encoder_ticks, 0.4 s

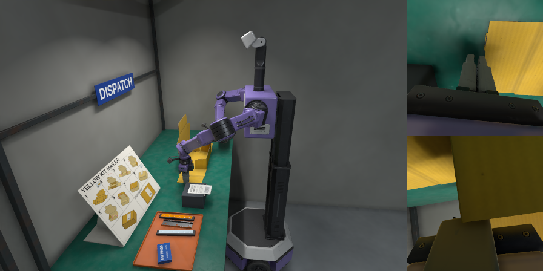R joints 76 42 61 126 -147 -93 -42, 455 -120 63, 77 0 -64, 0 100 0, 2. L joints 100 60 49 105 -76 -67 -124, 452 309 29, 0 0 -100, -13 -99 0, 7. Torso joints 796. Base. Camera 162 1462 797, 14 -91 -38, -99 -14 -3
2915,2531,2738,3484,375,988,1573,2,3182,2731,2605,3247,1186,1286,633,7,796,0,0,2048

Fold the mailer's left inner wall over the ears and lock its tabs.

2908,2523,2733,3464,367,1003,1574,0,3171,2724,2599,3241,1175,1298,646,9,795,0,0,2048
